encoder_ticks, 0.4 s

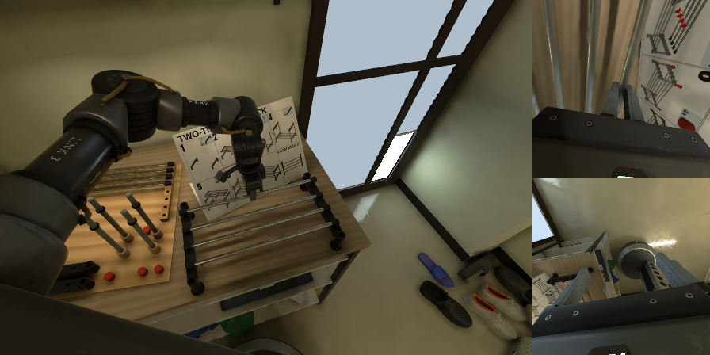R joints 151 59 -133 126 -84 29 -155, 382 -419 394, 0 0 -100, -84 -54 0, 110. L joints 86 17 -110 80 -68 3 93, 558 161 92, -4 -3 -100, 86 50 -5, 11. Torso joints 843. Head 13 49. Camera 126 17 705, 64 14 -76, 22 -98 0
3766,2719,535,3483,1093,2383,283,110,3029,2246,793,2953,1278,2080,3105,11,843,2192,2610

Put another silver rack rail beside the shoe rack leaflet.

3765,2718,536,3484,1093,2383,284,110,3025,2242,775,2946,1297,2082,3104,0,843,2192,2609
